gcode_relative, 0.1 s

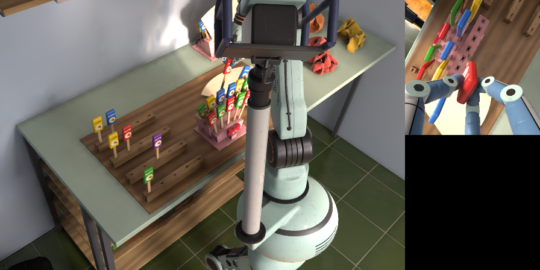R 405 -179 296, -3 31 -95, 100 2 -3, 5, tips 0 -20 146, 6 3 146, -5 3 146. Base. Camera -436 800 1242, 48 -50 -73, -67 -74 6

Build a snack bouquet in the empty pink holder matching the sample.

G91 G1 X-3.5 Y-13.5 Z-3.9 A0.5 B0.1 C0.0 S6.4
